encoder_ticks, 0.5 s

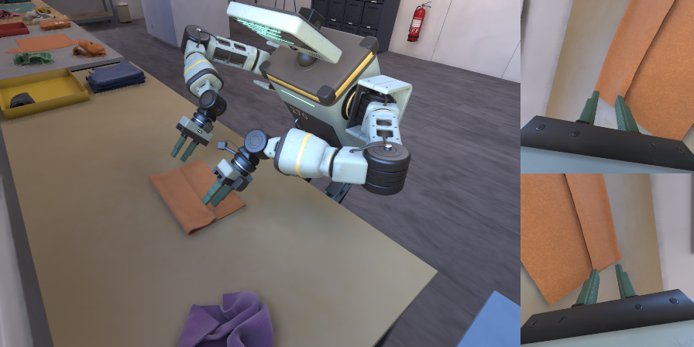R joints 150 27 -120 114 -128 62 14, 611 -100 63, 73 5 -69, 69 -6 72, 30. L joints 130 43 -98 113 -133 64 -2, 633 156 62, 72 -14 -68, -69 -16 -70, 30. Torso joints 277. Base. Camera 884 720 626, -47 -63 -61, -80 60 0
3752,2356,681,3343,589,2751,2212,30,3527,2543,936,3335,537,2771,2025,30,277,0,0,2048

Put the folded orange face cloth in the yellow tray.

3750,2327,761,3224,828,2780,2012,36,3586,2479,956,3232,762,2836,1885,37,278,0,0,2048
